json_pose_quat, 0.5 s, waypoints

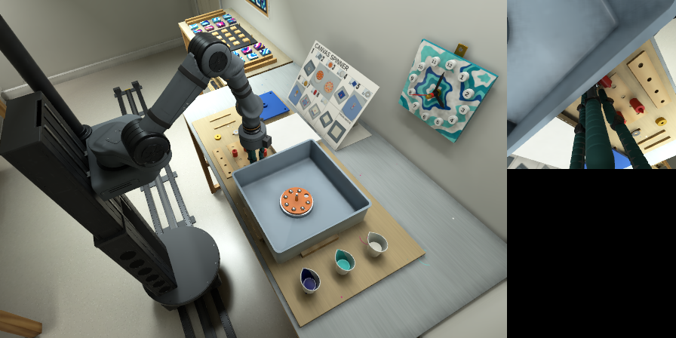R 490 -71 857, 0 0 -100, -100 -1 0, 28. Base. Camera 228 -768 1737, 21 60 -77, 90 -43 -9
{"arm": {"position": [0.490, -0.071, 0.857], "rotation": [0.002, 0.710, -0.704, -0.001], "gripper": 0.028}, "base": [0.000, 0.000, 0.000]}

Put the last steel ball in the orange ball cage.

{"arm": {"position": [0.486, -0.072, 0.849], "rotation": [0.000, 0.710, -0.704, 0.000]}}
